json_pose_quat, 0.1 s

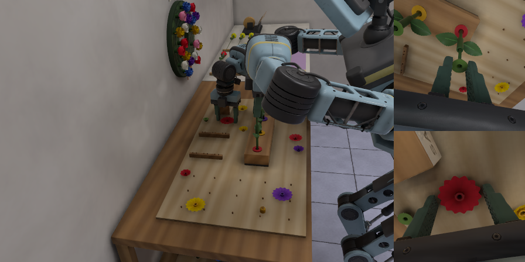R 609 -145 824, 0 -1 -100, -99 17 0, 65. L 456 102 1003, 12 2 -99, -18 98 0, 20. Base. Camera 332 1062 1545, 28 -80 -53, -96 -26 -10
{"right": {"position": [0.609, -0.145, 0.824], "rotation": [0.002, 0.645, -0.765, 0.003], "gripper": 0.065}, "left": {"position": [0.456, 0.102, 1.003], "rotation": [0.060, -0.090, 0.994, 0.005], "gripper": 0.020}, "base": [0.000, 0.000, 0.000]}

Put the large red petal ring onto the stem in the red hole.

{"right": {"gripper": 0.062}, "left": {"position": [0.456, 0.102, 0.995], "gripper": 0.017}}
